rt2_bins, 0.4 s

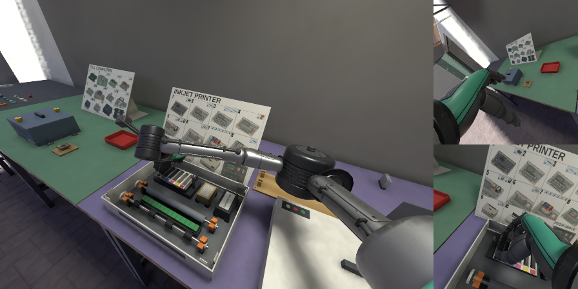R 605 -15 85, 30 25 -92, 69 -72 3, 30, tips 16 13 124, 15 73 125, 6 45 63, -10 43 56, -22 42 51. L 531 395 375, 34 1 -94, -94 -1 -34, 96, tips 15 12 123, 21 -106 124, 4 -106 125, -13 -107 122, -28 -104 102. Base. Camera 169 -30 440, 78 -30 -55, -32 -94 6

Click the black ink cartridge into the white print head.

0 128 128 117 129 132 130 216 129 146 120 130 114 121 128 128 128 128 128 129 128 128 128 128 128 128 128 128 128 0 128 128 128 128 128 128 128 128 128 128 128 128 128 128 128 128 128 128
